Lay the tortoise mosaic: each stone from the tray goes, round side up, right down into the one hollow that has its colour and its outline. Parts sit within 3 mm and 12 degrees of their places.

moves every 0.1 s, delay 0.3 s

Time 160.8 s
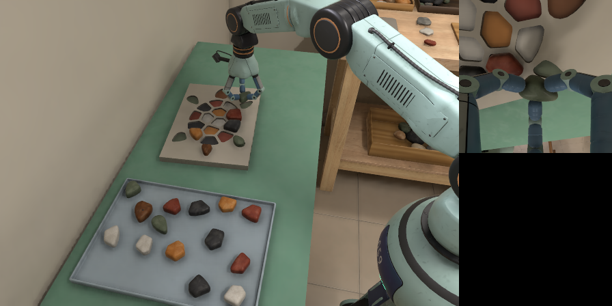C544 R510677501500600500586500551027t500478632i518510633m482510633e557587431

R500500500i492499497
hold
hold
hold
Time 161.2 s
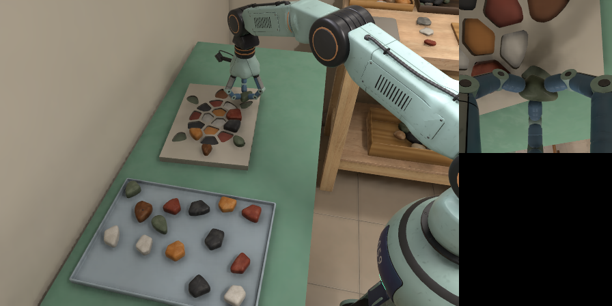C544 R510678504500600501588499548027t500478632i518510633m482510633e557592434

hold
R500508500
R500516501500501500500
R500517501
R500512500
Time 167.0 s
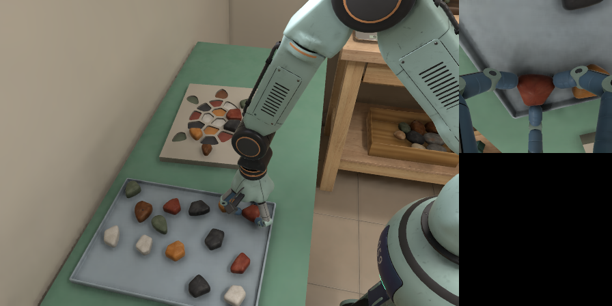C544 R511687394500600500455500589045t500469633i526515633m474515633e548546380

R500501500t500502500i495497497m505497497
Rt500503499
hold
Rt500503499i495497497m506497497
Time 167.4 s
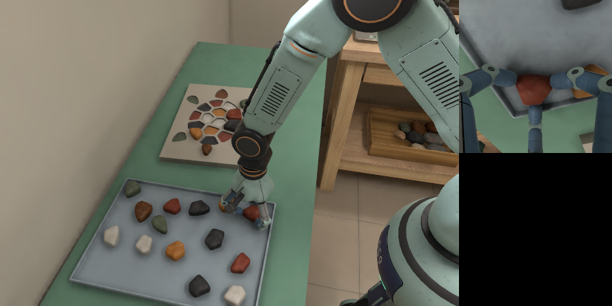C544 R511687395500600500455500589044t500467635i524514633m475514633e548546380

R500500500t500504499i494497497
R500499500i493497497m507497497
R500496500t500505498i492496496m508496496
R500492500t500505498i491496496m509496496
R500488500i491495495m510496495
R500485500t500506497
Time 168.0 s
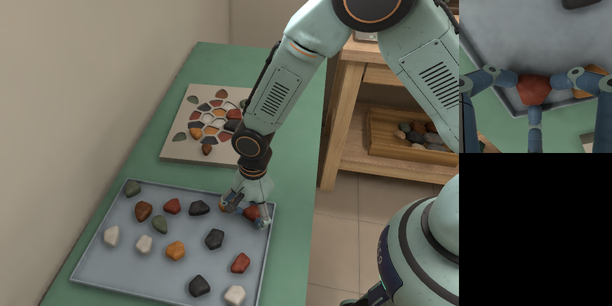C544 R511687395500600500455500589042t500468634i524514632m475514632e548546380

R500484501t500507497i490494494m511495494
R499484504t500508497m512495494
R499489505
hold
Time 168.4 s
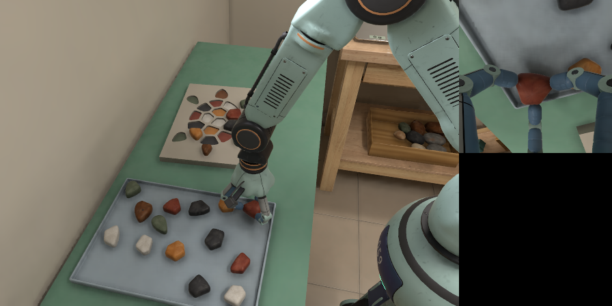C544 R511681395500600500455500589042t500468634i524514632m475514632e551543379

hold
hold
R499493504500498500500
R497487511500493500500
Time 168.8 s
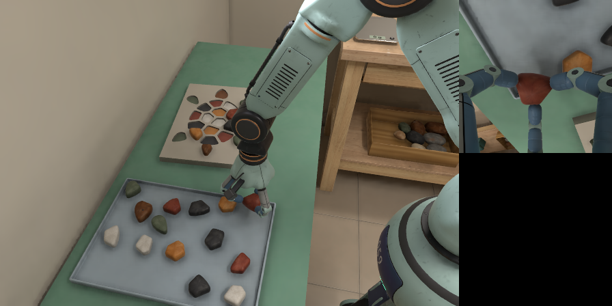C544 R511678396500600500455500589042t500469635i524514632m475514632e554541379

R493488526500484500500
R489493542500474500500
R486498555500465499500
R484500563500460499500
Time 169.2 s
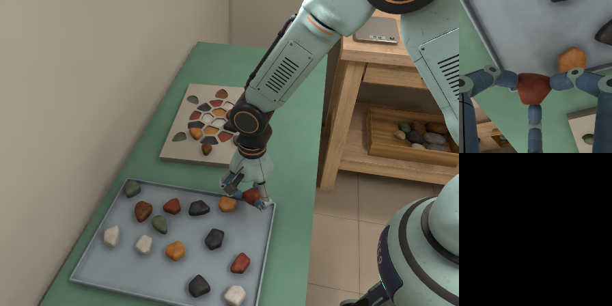C544 R510675398500600500451500587042t500469635i524514632m475514632e555540379

R483500566500458500500
R483500566500457500500
R484501567500457500500
R484502565500459500500
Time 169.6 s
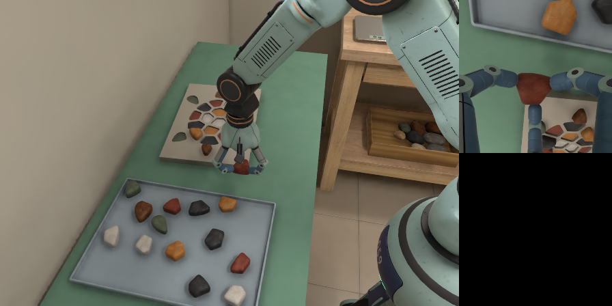C544 R504673424501600500412501548042t500469635i524514632m475514632e554545390

R485506559500462500500
R487510549500469500500
R492511532501479500500
R496509516501489501500
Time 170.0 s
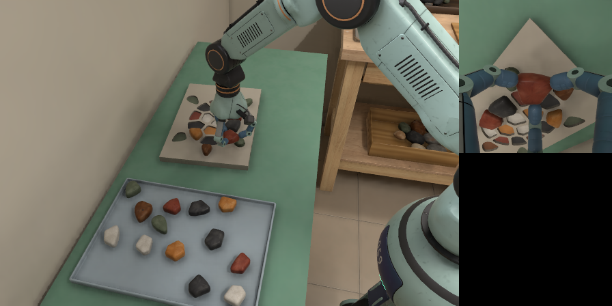C544 R498674452501600499401501487042t500469635i524514632m475514632e550557405

R498505505t500508496i490494495m513496494
R499502501501499500500
hold
hold
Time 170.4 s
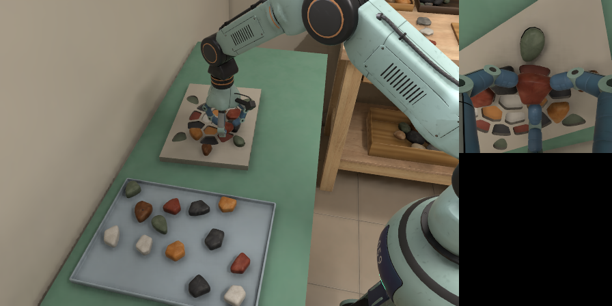C544 R495678465501600499408501461042t500469635i524514632m475514632e548569414

R499508500500501500500
R499516500499502500500
R499516500
R500512500i488495494m512495494
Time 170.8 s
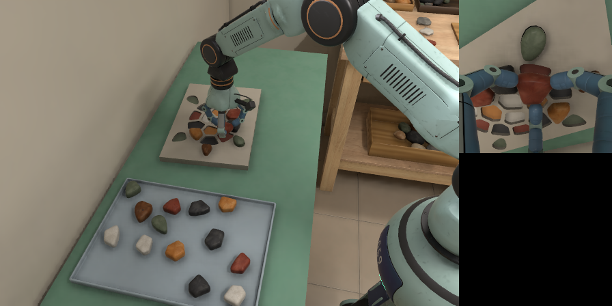C544 R495679465501600500408501461042t500469634i524514633m476514632e548569414

R500507500
R500504500
hold
hold
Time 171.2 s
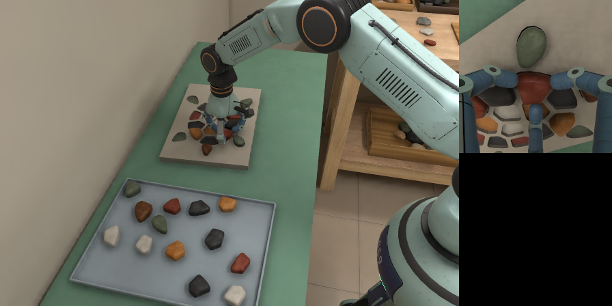C544 R495685465502600499407501462042t500469634i524514633m476514632e546573415

hold
R499502500t500504498i494497497m506497497
Rt500499500i500499500m500500501
Rt500498500i502501500m498501500
R500500500t500497500i503502500m497502500
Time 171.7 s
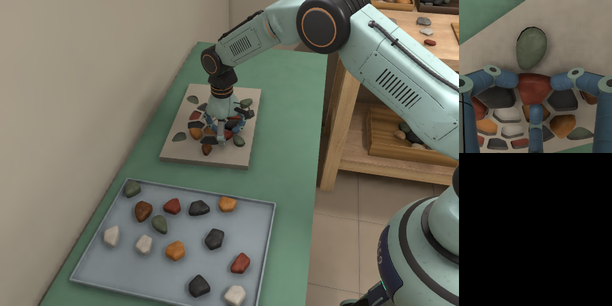C544 R495685465502600499407501462042t500469634i524514633m476515632e546574415

R500498500i502502500
R500494500t500499500i502501500m499501500
R500487498t500501500
R501481494t500502499
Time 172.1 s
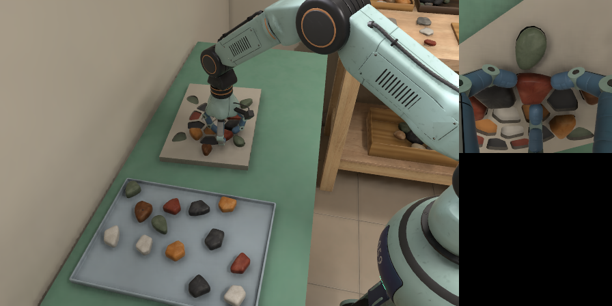C544 R494685465502600499407501462045t500467634i525515633m475515632e546574415

R502480481500501500500t500502499m500499500
R502483467500503500500
R503487452500504500500
R504491441500504500500t500501500
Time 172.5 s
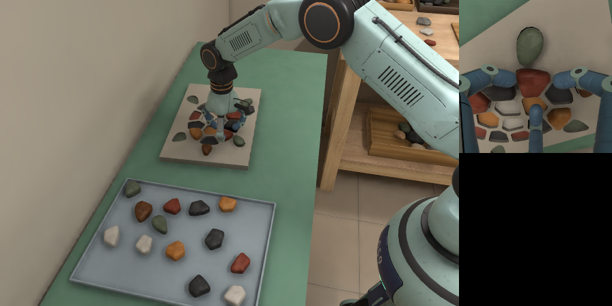C544 R494682464501600499407501462048t500467634i527516633m473516632e547570414

R505495435500505500500
R505497433500505500500
R505499434500505500500
R505500434499505500500
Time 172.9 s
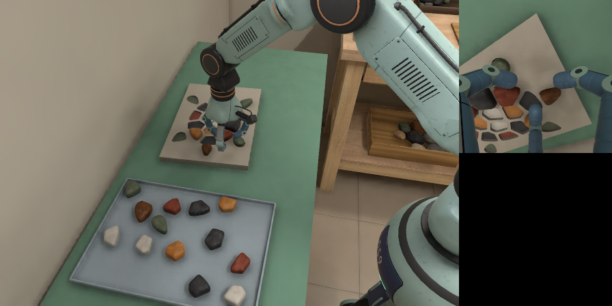C544 R495675444501600500406501467046t500468633i527516633m473515632e549557402

R505500433499505500500
R505500434499505500500
R504500435500505500500
R504500434500505500500
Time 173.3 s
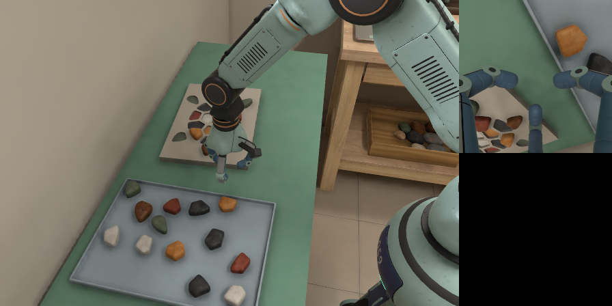C544 R497674419500600500404500474046t500469633i527516633m473515632e550547387

R504500433499504500500
R505501434499504500500
R505504435499505500500
R504508436499505500500
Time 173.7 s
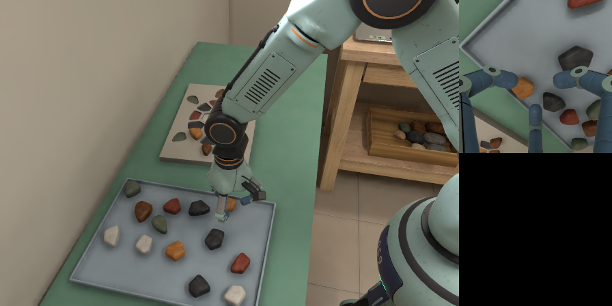C544 R499674386500600501402500482046t500469633i527516633m473515632e550542373

R503512443499504500500
R503514452499503500500
R501512469499502500500
R500509484
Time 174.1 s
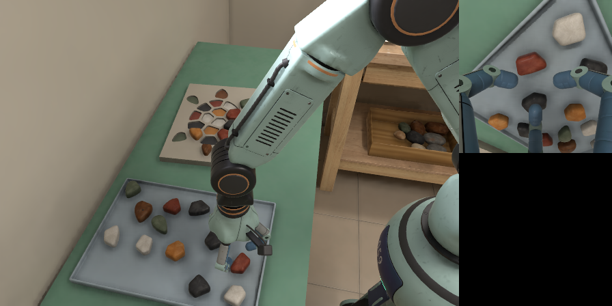C544 R500675361500600501401500488046t500469633i527516633m473515632e550541359

R500505494499501500500
hold
hold
hold
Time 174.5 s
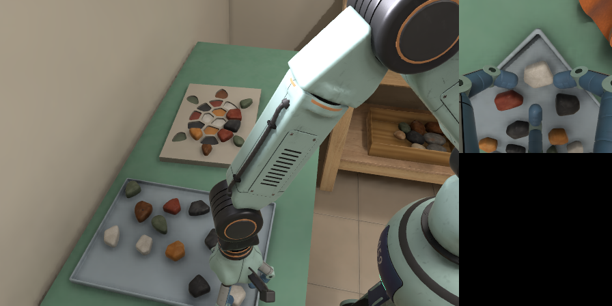C544 R501680343500600501400500492046t500469633i527516633m473515632e547544351

R499509501t500498501i502501501m498501502
R498516501
R499516500
R500510500
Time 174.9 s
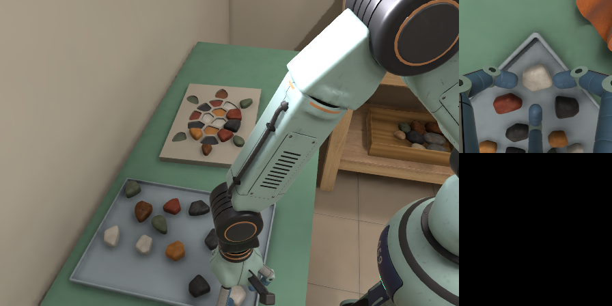C544 R501681343500600500400500493046t500469633i527516633m473515632e547544351

R500505500
hold
hold
hold
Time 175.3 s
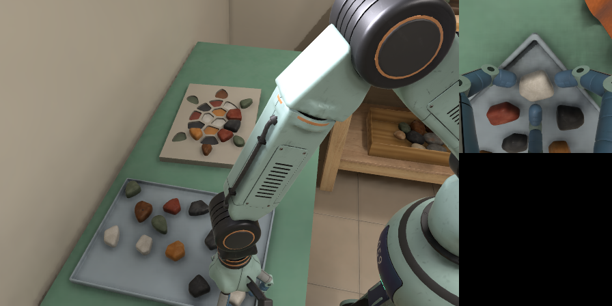C544 R501687343500600500400500493050t500467634i529517634m472516634e543548350

Rt500505499i496497499m504498499
hold
hold
Ri495497499m505497499
Ri495497500m505497500
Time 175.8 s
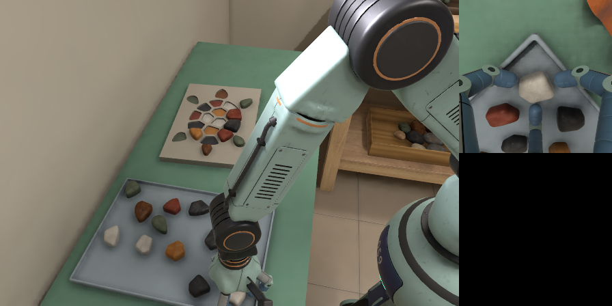C544 R501687343500600500400500493046t500469633i527516634m473516634e543548350

Rt500495501i495498500m505497500
Ri495498500m505497500
Rt500502499i498499499m502499499
Rt500507498i496498497m504498497
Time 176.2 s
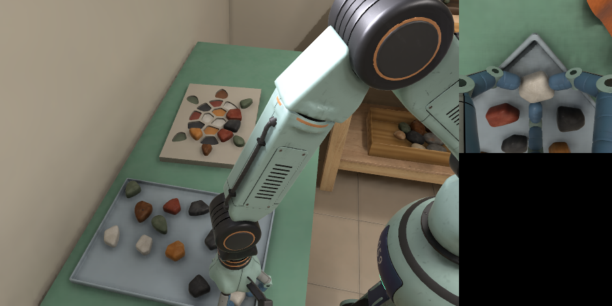C544 R501687343500600500400500493037t500472633i523513633m478513633e543548350

Rt500508498i496498497
Ri496498498m505497497
Ri496497498
Rt500505498i495496497
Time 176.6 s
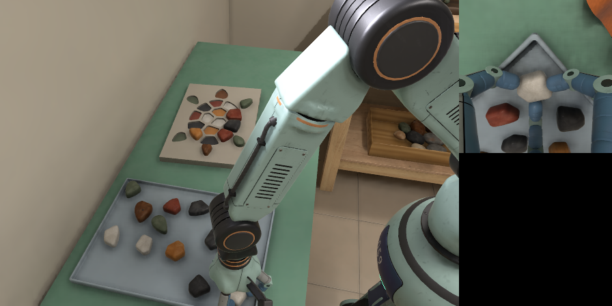C544 R501687343500600500400500493034t500471633i520511632m480512633e543548350

Rt500506498i494496497m506495496
R500500500
R500499500i493495496m507495495
R500496500
R500492500
R500488500
R500485500
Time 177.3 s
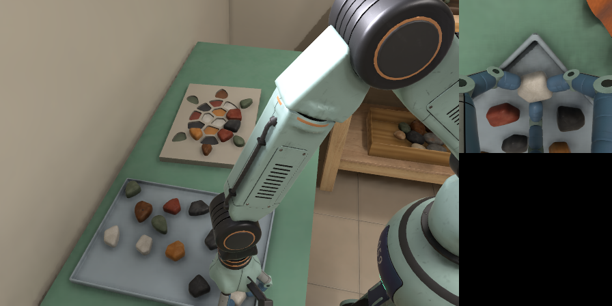C544 R501687343500600500400500493033t500472633i520512633m480512633e543548350

R500484501
R500485504
R500489505
Rt500507496i493496496m507496496
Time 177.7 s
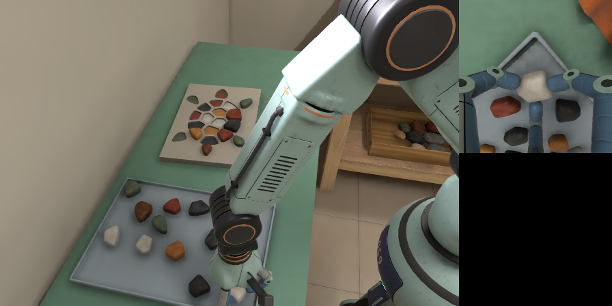C544 R501682343500600500400500493033t500472633i520512632m480512632e546545351

hold
hold
R499493504
R499487510
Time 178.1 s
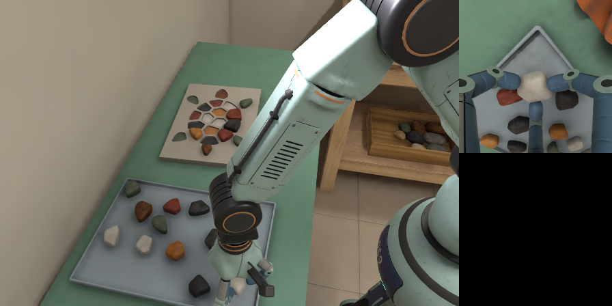C544 R501677344500600500400500493033t500472633i520512632m480512632e549542352

R498489524
R496494540500499500500
R494498553
R494499561500499500500
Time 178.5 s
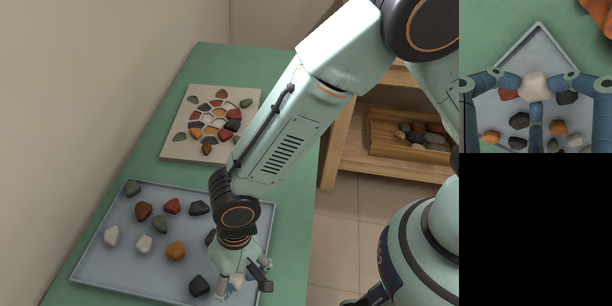C544 R500675346500600500400500493033t500473633i520512633m480512633e550541353

R494500565
R494500566501499500500
R494500565
R494500566501499500500
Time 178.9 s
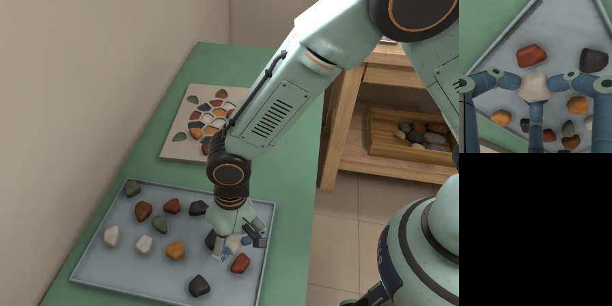C544 R498673367500600499400499491033t500473633i520512633m480512633e551540364

R494500566
R493500566501499499500
R493500565
R493500565501499500500
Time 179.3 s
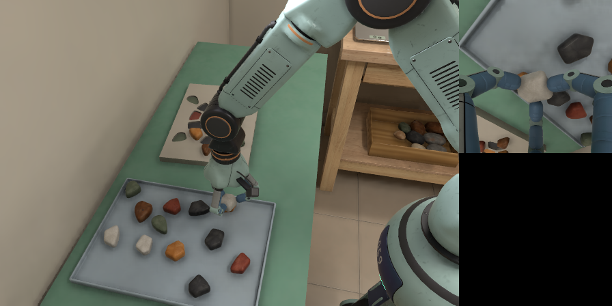C544 R497673392500600499400500490033t500473633i520512633m480512633e550544378

R493500566
R494500566501499500500
R494500565
R493500565501499500500
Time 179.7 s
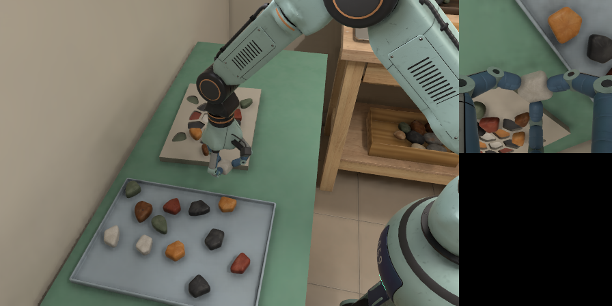C544 R494673425500600499401500489033t500473633i520512633m480512633e548551392

R493501566501499500500
R494503565501499500500
R494507558
R495510546501499501500
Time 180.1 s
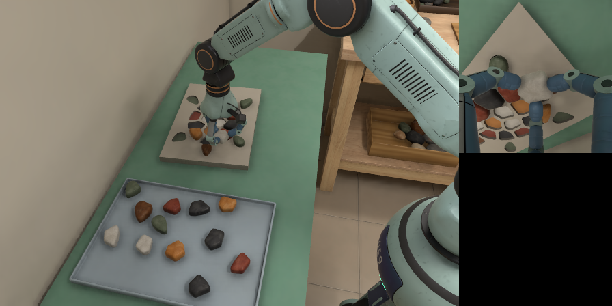C544 R492673450501600500401501488033t500473633i520512633m480512633e547562407

R497511529
R498509514
R499504506
R499501502501500500500i493497496
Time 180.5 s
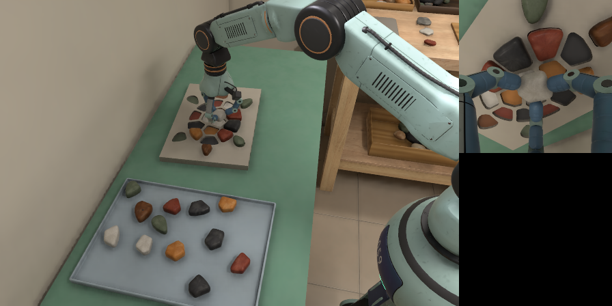C544 R490676478501600500401501486033t500473633i520512633m480513633e547582420

hold
hold
R500507499
R500515499501499500500
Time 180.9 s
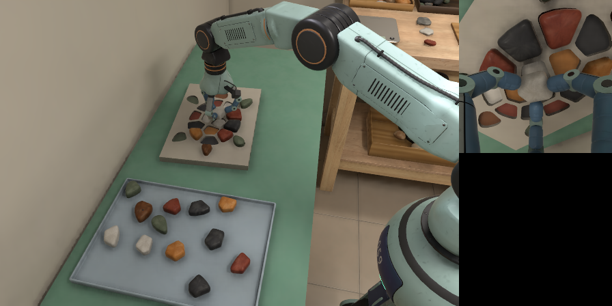C544 R490678482501600500401501485033t500473633i520512633m480513633e546587423

R500515499
R500510500500500500500
R501506500
R501504500
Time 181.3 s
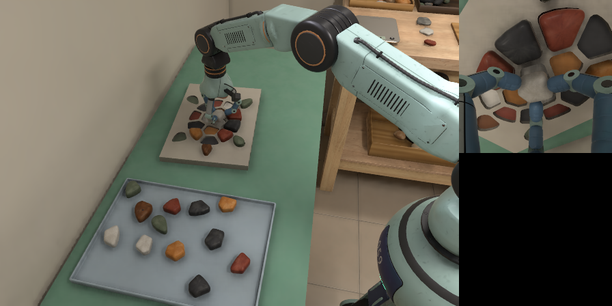C544 R490682482501600501401501485033t500473632i519513633m480513633e546588423

R500502500
hold
hold
R500500500t500505498i494497497m506497497
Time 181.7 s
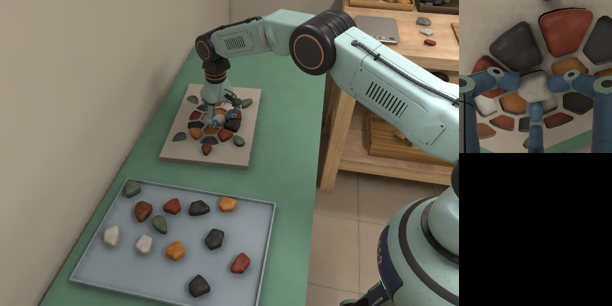C544 R490685482501600501401501485033t500473632i519513633m480513633e546590423

Rt500502499i498499499m502499499
Rt500499500i501501500m499501500
R500499500t500497500i503501500m497501500
R500497500
R500494500t500499500i503501500m497501500
R499487499t500501500
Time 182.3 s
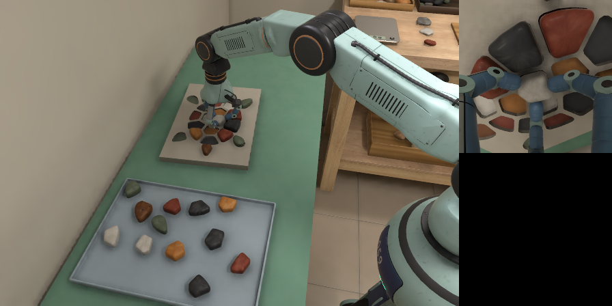C544 R490685482501600501401501485033t500473632i519513633m480513633e546590423

R497482495i502500500
R491482484500502500500
R485484473500503500500t500501500
R477488460500504501500
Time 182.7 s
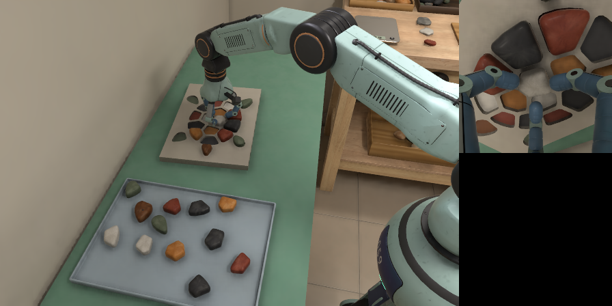C544 R490682482501600501401501485039t500471632i523514633m477514633e546588423

R471491449500505501500
R468494444500506501500
R468497444500506501500
R468500444500506502500
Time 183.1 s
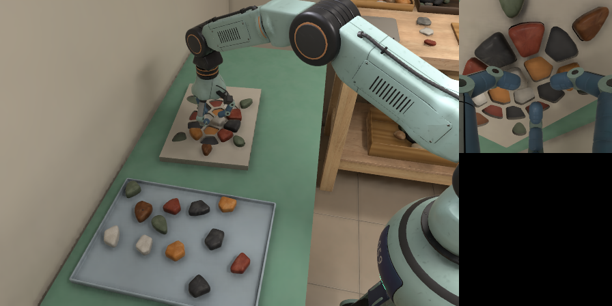C544 R485676474500600501401501488039t500472632i524514633m476514633e543580416

R468500444499505502500
R467500444499505502500
R467500444500506501500
R468500444500506501500
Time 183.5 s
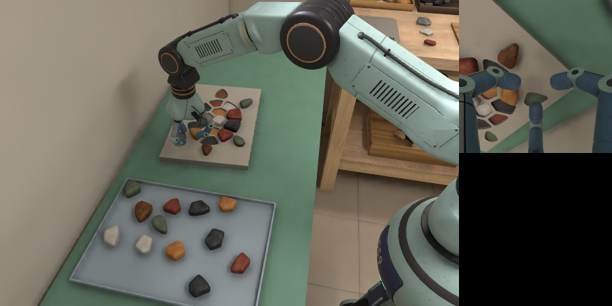C544 R470674450499600502400499497039t500472632i524514633m476514633e537574403

R467500444500506502500
R468500444499506502500
R468501444499506502500
R467504444500505502500
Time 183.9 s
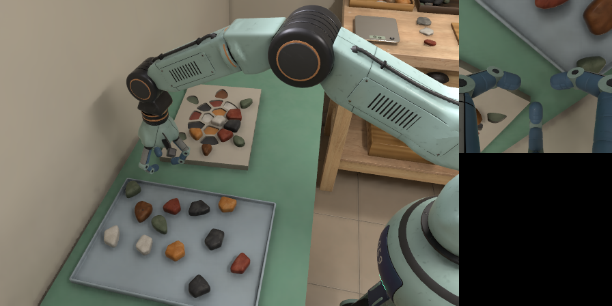C544 R454674422497600502400497507039t500472632i524514633m476514633e530576391

R467508445500505502500
R472512451499505502500
R477514461499504502500
R485512475500503501500
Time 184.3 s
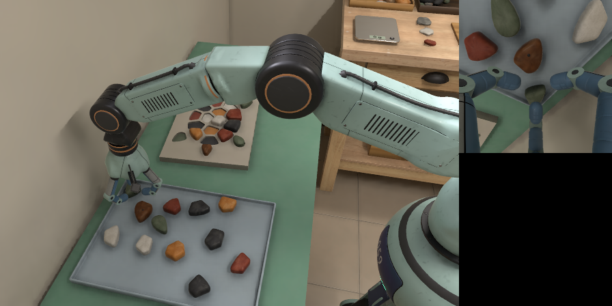C544 R439674398495600503401494515039t500472632i524514633m476514633e523583378

R492509487
R497504495
hold
hold
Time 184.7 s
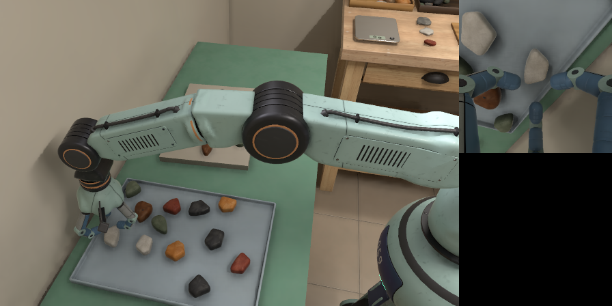C544 R430679382493600502402493521039t500472632i524514633m476514633e518597370

hold
R500510501t500496500i503502500m496501500
R501518500
R501518500
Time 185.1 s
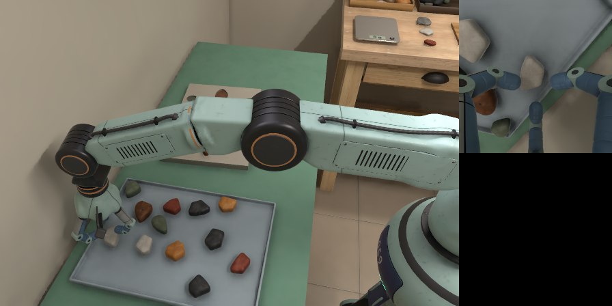C544 R429681380493600503403493522039t500472632i524514633m476514633e517599369

R501511500
R500505500
hold
hold
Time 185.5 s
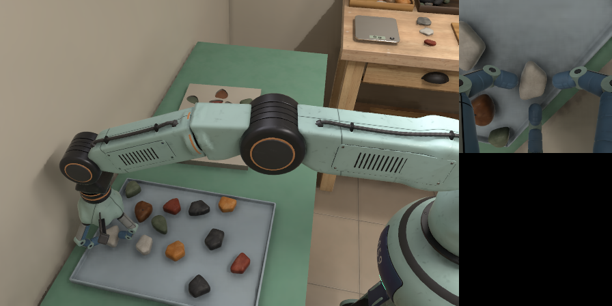C544 R429685380493600503403493522045t500469633i526515633m473515633e517602369

R500500500t500504500i495497499m505498499
hold
Ri496497500m505498500
Rt500506500i496498500m504498500
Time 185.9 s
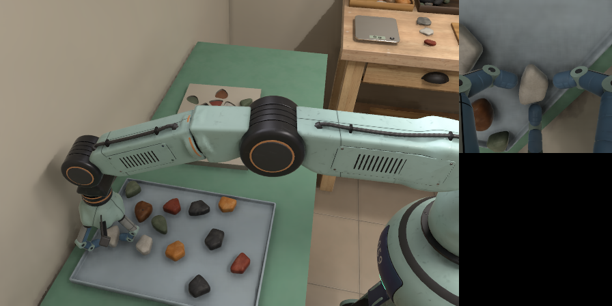C544 R429687380493600503403493522046t500469632i527516633m473515633e517602369

Ri496498500m504498500
Ri496498500m504497500
Rt500499500i499499500m501499500
Rt500501498i497497498m504498498
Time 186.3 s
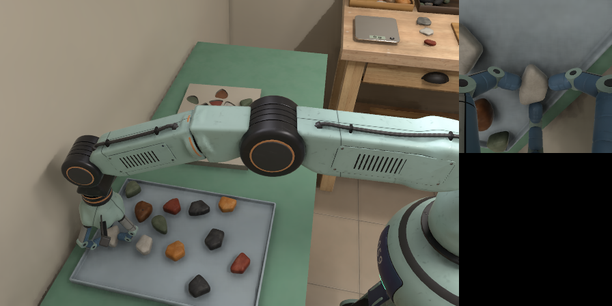C544 R429688380493600503403492522034t500474633i522513633m478513633e517602369

Rt500504497i494496496m506496496
R500500500t500505497i493496495m507496495
R500498500i493496496
R500494500
R500490500
